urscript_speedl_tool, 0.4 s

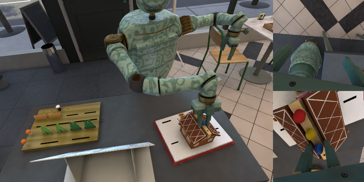R 266 619 419, 3 96 -26, 99 0 12, 25. L 550 563 913, 0 100 0, -4 0 -100, 110. Base. Camera 763, -5 69 73, 100 7 0

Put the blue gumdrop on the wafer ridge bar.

speedl(in_tool([-0.014, 0.000, -0.049, 0.00, 0.31, 0.00]), a=5) # right
rq_move(197) # right
speedl(in_tool([0.000, 0.000, 0.000, 0.00, 0.00, 0.00]), a=5) # left
rq_move(0) # left
set_base([0.000, 0.000, 0.000])
